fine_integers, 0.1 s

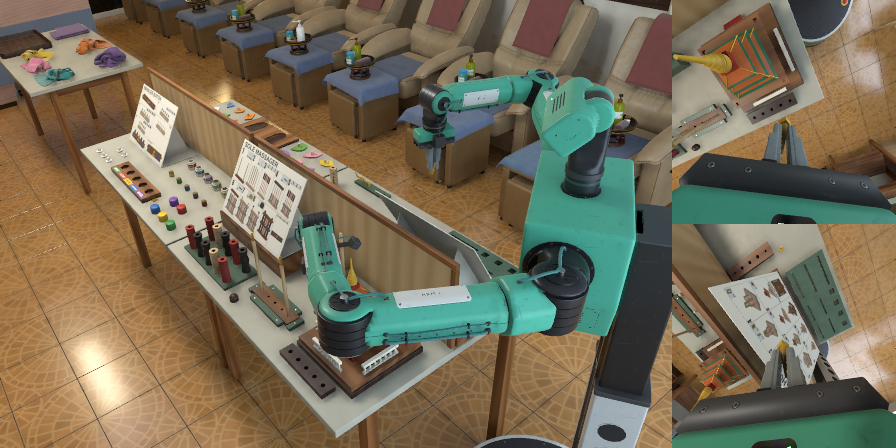R 456 -361 1284, 1 0 -100, -79 -62 -1, 8. L 615 133 1153, -1 0 -100, -37 93 0, 8. Base. Camera 103 1170 2166, 33 -75 -57, -93 -36 -7
45556,-36057,128369,-28232,13687,-56,843,61536,13291,115260,5920,-30733,-35,843,0,0,0

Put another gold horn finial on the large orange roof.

45555,-36047,128368,-28226,13684,-48,27,64569,9152,112938,5106,-30976,-40,0,7,12,0
